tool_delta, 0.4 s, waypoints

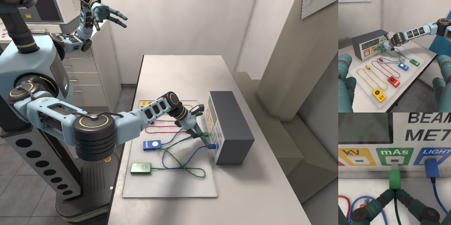R 149 575 509, 69 73 0, 1 -1 -100, 112, tips 19 -92 115, 19 92 115, -19 9 131, -19 -8 131. L -259 239 862, 62 29 -73, -73 -10 -67, 112, tips 19 66 131, 19 -66 131, -19 -66 131, -19 66 131. Base. Camera 1457, 1 67 74, 100 -1 0

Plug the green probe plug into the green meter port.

R509501508501501500500t500500500i500500500m500488494r500513494 L500500500 B500500500
